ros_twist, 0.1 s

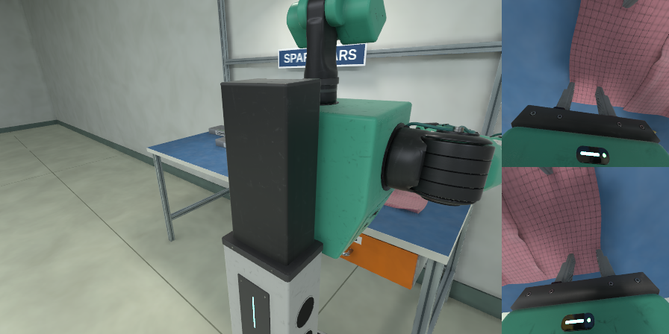R 748 -84 832, 0 1 -100, 100 2 0, 42. L 748 57 831, 0 0 -100, -100 -3 0, 42. Base. Camera -488 -314 1332, 67 65 -36, 69 -73 -5

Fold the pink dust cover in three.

right_twist: {linear: {x: 0.009, y: -0.001, z: -0.003}, angular: {x: 0.00, y: 0.00, z: 0.00}}
right_gripper: {position: 0.042}
left_twist: {linear: {x: 0.015, y: -0.002, z: -0.007}, angular: {x: 0.00, y: 0.00, z: 0.00}}
left_gripper: {position: 0.042}
cmd_vel: {linear: {x: 0.000, y: 0.000}, angular: {z: 0.00}}
